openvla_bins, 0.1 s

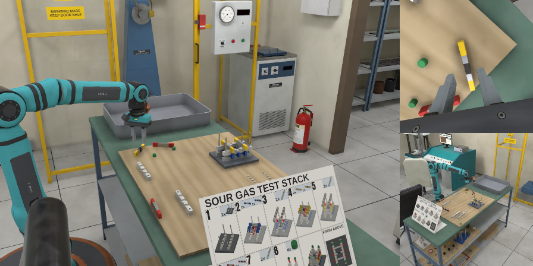R -274 30 1668, -1 92 39, -97 -11 23, 34. Base. Camera 758, 1 -92 -39

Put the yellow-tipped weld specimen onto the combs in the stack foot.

128 135 131 128 128 128 80 128 128 128
